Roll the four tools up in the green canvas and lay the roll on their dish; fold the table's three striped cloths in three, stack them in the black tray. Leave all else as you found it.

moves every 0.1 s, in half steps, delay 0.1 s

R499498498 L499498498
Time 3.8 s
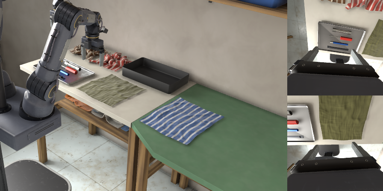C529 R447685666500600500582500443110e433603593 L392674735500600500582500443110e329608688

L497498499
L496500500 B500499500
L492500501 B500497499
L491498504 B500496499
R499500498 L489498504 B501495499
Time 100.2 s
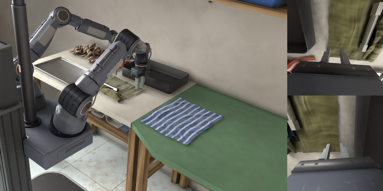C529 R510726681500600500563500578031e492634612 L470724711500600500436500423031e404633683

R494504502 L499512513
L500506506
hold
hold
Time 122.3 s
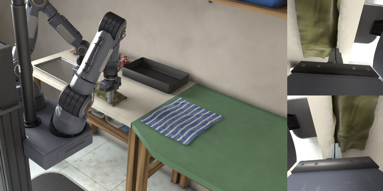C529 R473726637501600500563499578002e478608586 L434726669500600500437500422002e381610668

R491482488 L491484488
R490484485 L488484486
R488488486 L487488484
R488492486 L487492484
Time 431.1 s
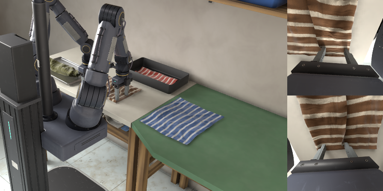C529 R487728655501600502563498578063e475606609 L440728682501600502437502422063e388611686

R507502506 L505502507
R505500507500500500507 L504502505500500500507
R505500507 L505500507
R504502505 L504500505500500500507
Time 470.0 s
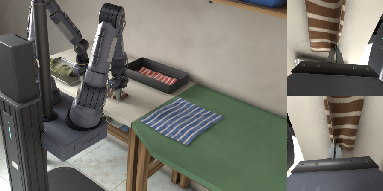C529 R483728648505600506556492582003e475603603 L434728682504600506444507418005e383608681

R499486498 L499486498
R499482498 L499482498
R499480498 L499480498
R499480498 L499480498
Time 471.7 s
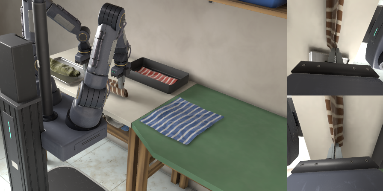C529 R487710652505600506557492582003e476600589 L437710685505600506443508418003e372604673

R544442530503502497500 L544440530505500496500
R552448527505500496500 L551448529505500496500
R556452527505500496500 L557452529505500496500
R563460529505500496500 L561460529506500498500
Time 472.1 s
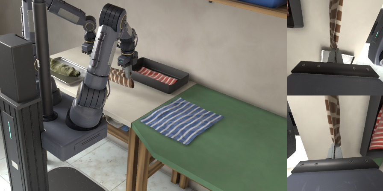C529 R496697658507599508558489581003e478600586 L446697691507599509443511419003e373604673

R564468530505500496500 L565466532505500496500
R565474532505500496500 L566474536505500496500
R566482536507500495500e507508534 L567482538507500495500
R569488537506500493500 L568488540509500494500
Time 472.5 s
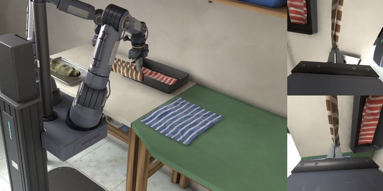C529 R510690665509599512557485581003e481601590 L461690698509599512443515419003e382606679

R567490538506500493500 L568490540508500493500
R567492538508500493500 L566492540508500493500
R568492540509500494500 L568494542509500494500
R564494541509500494500 L567494542509500494500
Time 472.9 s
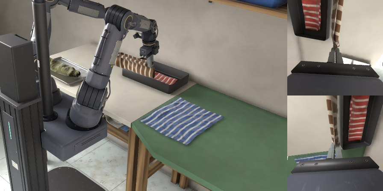C529 R525688673513598516556479580003e483604598 L475688707513598517444521420003e393610684

R565496543508500493500 L565494545509500494500
R564496546508500493500 L565496549508500493500
R562496546508500493500 L563498550508500493500
R561500549508500493500 L561498551508500493500
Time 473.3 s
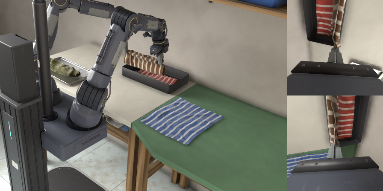C529 R539687683517596521555473579003e489609606 L490687717517596522445527421003e405616687

R561504551510500492500 L560500553510500492500
R559510552510500492500 L558506554510502492500
R558512552510500492500 L558510554510502492500
R556518553510500492500 L555512556510500492500
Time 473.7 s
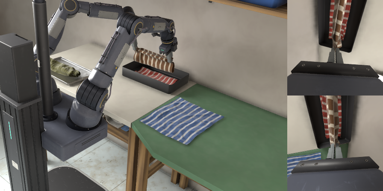C529 R552688694522594527554466577003e495616615 L503688728522594527446534423003e416623690

R551522553512500491500 L552514555512500491500
R545528547510500492500 L544522551510500494500
R535532540 L535528544507500495500
R525534529505500496500 L524530533505500496500
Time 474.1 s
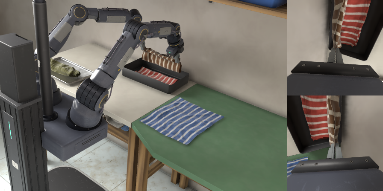C529 R563693705527591533552458575003e501626623 L515691740526591533448542426003e426633693

R517532521 L516528524
R509522512e504524520 L510520513503498497500
R505516507501502497500 L504514509
R501508504 L500508504502500499500
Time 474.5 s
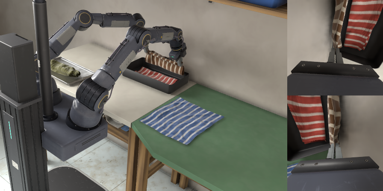C529 R568700710528590534551456574003e504633628 L519698745528589535449545426003e430639694

hold
R499498498
hold
hold
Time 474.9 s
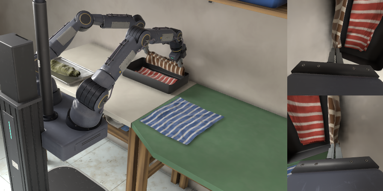C529 R568702711529589534551455573003e503634629 L520699746528589535449545427003e431640694

hold
R496502495 L493502494
R493508492500498500500 L492508490
R488512487 L488514487
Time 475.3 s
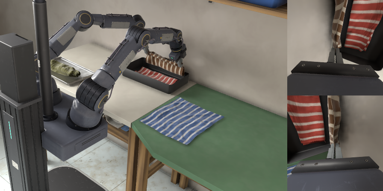C529 R568702710529589534551455573003e503634629 L519699746528589535449545427003e430639694

R486518486 L485520484498500501500
R483522483499500503500 L482524481496500501500
R484522483497500503500 L481524480497500503500
R484522481495500504500 L483526479495500504500
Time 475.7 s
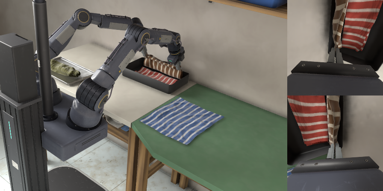C529 R565706708528590534551456574003e503631628 L517703743528590534449544426003e428637695

R484524481493500505500 L482526477495500504500e493504509
R484524481493500505500 L480526478493500505500
R484524481493500505500 L481526480493500505500
R483522479495500504500 L483526479493500505500
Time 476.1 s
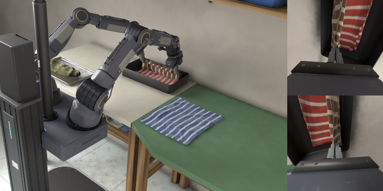C529 R562711704524592530553461576003e502631627 L513709739525592531448540425003e426637696

R483522479493500505500 L481526480493500505500
R484522481493500505500 L481528480493500505500
R484524481493500505500 L483528479494500507500
R486522480493500505500 L484526481494500507500
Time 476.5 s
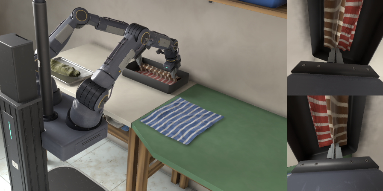C529 R559716700521594526554466577003e502630627 L510715734522594526446534423003e425637697

R486518482493500505500 L486524482493500505500
R488514487495500504500 L488520487495500504500
R492512490495500504500 L492516490495500504500
R494512491 L493512492
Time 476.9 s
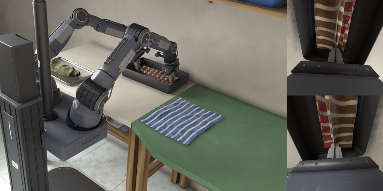C529 R556721697518596522555471579003e503631627 L507721731518596522445528421003e425638697

R496508495 L496508495
R497502497498500501500 L497504497498500501500
hold
hold
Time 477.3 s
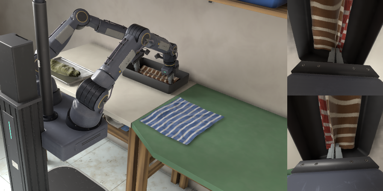C529 R555723696516596521555474579003e503632627 L506723730517596520445526421003e426639698

hold
R497500497 L496498500
R494500496 L495498498
R491500495 L494498496501500502500
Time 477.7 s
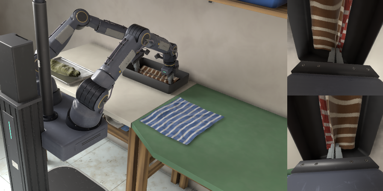C529 R555723696516597520555474579003e503632627 L506723730517597520445526421003e425639698

R493498494500500500513 L493500494501500502513
hold
hold
hold
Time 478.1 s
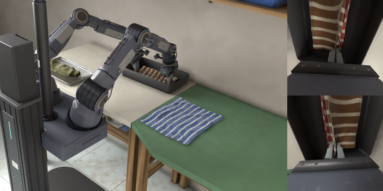C529 R554723695516597520555474579016e503631627 L505723729516597520445526421003e425638698

hold
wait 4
R497498497 L497496499
R496498495499500503500 L497496497496500501500
R492496490495500504500 L493496492495500504500
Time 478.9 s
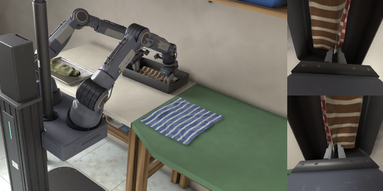C529 R554723695516597520555474579016e503631627 L505723729516597520445526421016e425638698

R488498486491500506500 L490498487493500505500
R484498483490500506500 L487498484491502506500
R483498479490500508500 L485498484490500508500
R483498479490500508500 L485498484490500508500
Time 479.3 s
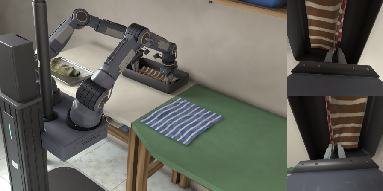C529 R552723692512598515556481580016e503631627 L504723727513598515443520420016e425638698

R484494481492500507500 L487496484492500507500
R488486486495500504500 L488486487493500505500
R491474488497500503504 L492474490495500504504
R495458493 L496458495
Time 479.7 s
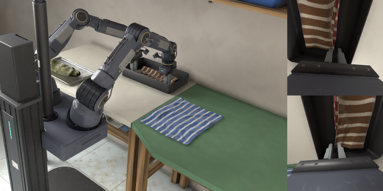C529 R549722689507599510557488581016e502630626 L501722724507599509443512419016e425639698

R497444499498500501510 L499444498500500500510
R501434502 L500434500
R501430504500500500504 L500430500500500500504
R501442502e488490498 L500442500
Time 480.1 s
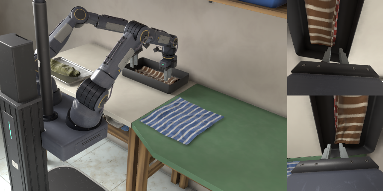C529 R549711688507599508557489581026e501626624 L501711724507599509443511419026e424635696

R497456499e490494502 L500458500
R497476499 L499478498
L499490498
hold
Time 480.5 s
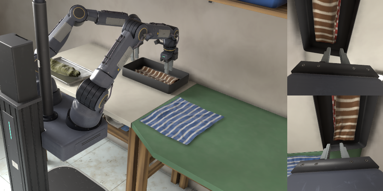C529 R549702689506599509557489581030e499624623 L501702724506599508443511419030e423633695

hold
R496496480 L493498483
R492494458498502501500 L490496465498502501500
R489492435496504501500 L487492445496504501500
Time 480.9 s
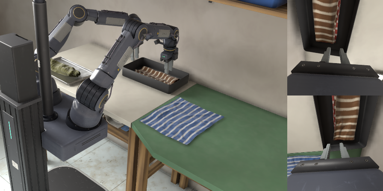C529 R549702688506599508557490581030e499624622 L501702723506599508443510419030e423632695

R487492424497506503503 L486494432497504503503
R484494412497506503500 L484496422497504503500
R483494399495506504500 L481496411495506504500
R482494395495504504500 L478496408495506504500
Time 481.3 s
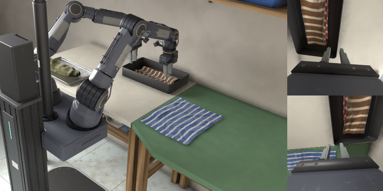C529 R546701672505600506560492579033e497615611 L498701710505600506440508420030e420627691

R481496400495504504500 L479496409495506504500
R481498400 L478498408e490480485
R481500398496502501500 L477498406496502501500
R481500398 L477500404
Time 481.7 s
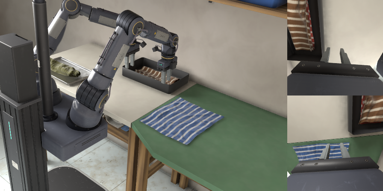C529 R543700651502600503563496578033e494608596 L494700691502600503437504423033e417621687

R482500402 L479502405498500501500
R481500400498500501500 L478502403
R481502398496500501500 L478502401498500501500
R480504400 L476502402496500501500
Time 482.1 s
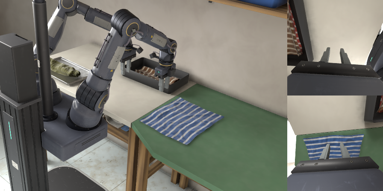C529 R539701629502600502563497578033e490603579 L490701670502600502437503423033e415616681

R480504402 L476504402
R481502409499500503500 L477504410
R482502419 L479504420498500501500
R486504432498500501500 L482504434
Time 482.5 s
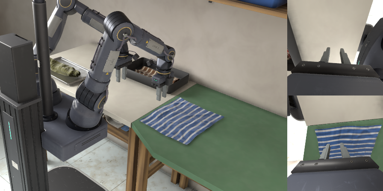C529 R535702609501600501563498578033e484602564 L485702650501600501437501423033e416613675

R489502446 L485502448
R491500461498500501500 L489502461
R493500471 L493500471
R494500485 L496500484
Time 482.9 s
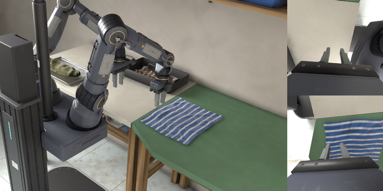C529 R533702597500600501563499578033e479602556 L482703638501600500437501422033e418612670

hold
R498498501
hold
hold
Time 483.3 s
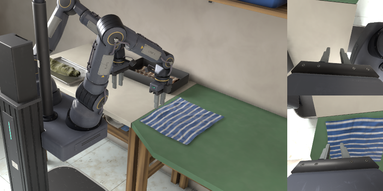C529 R533703595500600500563500578033e479602555 L482703636501600500437500423033e418612669

hold
hold
R496498501
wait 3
B500497500
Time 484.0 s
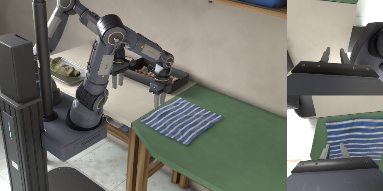C529 R533703595500600500563500578033e479602556 L482703636501600500437500423033e418612669

B499486500
R499498498 L497500499501500502500 B497472500
L500500496501500502500 B495457500
B494448500
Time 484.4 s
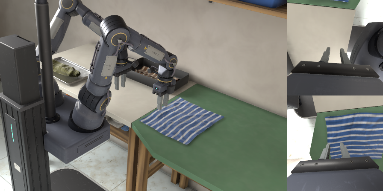C529 R538702590500600500563500578033e483602551 L487703631500600500437500423033e422612665

B494441500
B494439500
B494442500
B495449500
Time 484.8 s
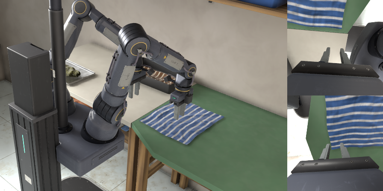C529 R556703571500600500563500578033e500602534 L505703613500600500437500423033e439612648

B496457500
B497472499
B498486500
hold
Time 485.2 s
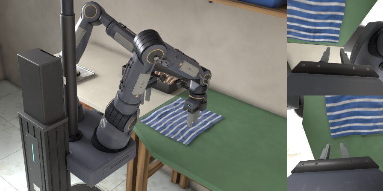C529 R567703560500600500563500577033e512602521 L516703601500600500437500423033e452612635

hold
hold
hold
hold
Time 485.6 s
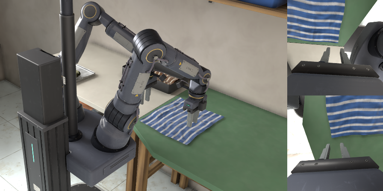C529 R566703560500600500563500578033e513602521 L516703602500600500437500423033e452612635

hold
hold
R496508500 L497510499
R496520500 L497520499
R494534500 L497532499
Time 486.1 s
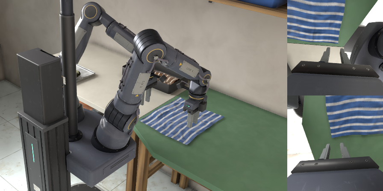C529 R566704560500600500563500578033e513602521 L516704601500600500437500423033e453612635

R494540500 L495538498
R493542499501500497500 L495542498
R491540499 L497542497501500497500
R493534499 L497536497
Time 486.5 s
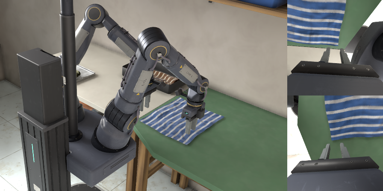C529 R566713560501600501563499578033e516602526 L515713601500600500437500423033e456614634

R496528500 L497528497
R496520500 L497520499
R496514500 L497516499
R496506500
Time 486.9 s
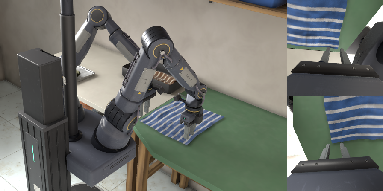C529 R565719560501600501563499578033e519603530 L515719601501600501437501423033e459616634

R498502501
hold
hold
R498504501 L498506501
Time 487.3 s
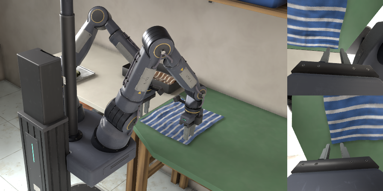C529 R565719560501600501563499578033e520603531 L515719601501600501437501422033e460616634

R496512501 L498514501
R496516501 L500518500
R496516501 L500518500
R496518500 L498518501502500499500
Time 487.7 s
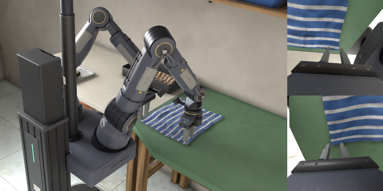C529 R565722561501600501563499578033e522603533 L516722601501600501437501422033e461617634

R497518499 L498518501
R497514499 L497514499
R498510501 L497512499
hold
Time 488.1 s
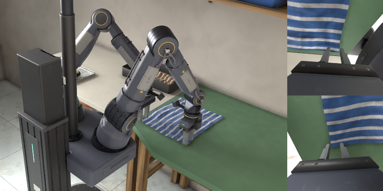C529 R565726560501600501563499578033e524604536 L516726601501600501437502422033e463618633

hold
hold
R497500499502502499500 L498500501
R497504499 L496504501
R497508499 L496508500498500501500
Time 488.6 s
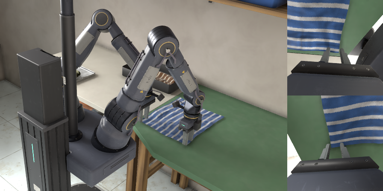C529 R565727561501600501563499577033e525604537 L516727601501600501437502422033e464619633

R497506499 L497508499
R498504501 L498506501
R498504501 L498506501
R498506501 L497506499
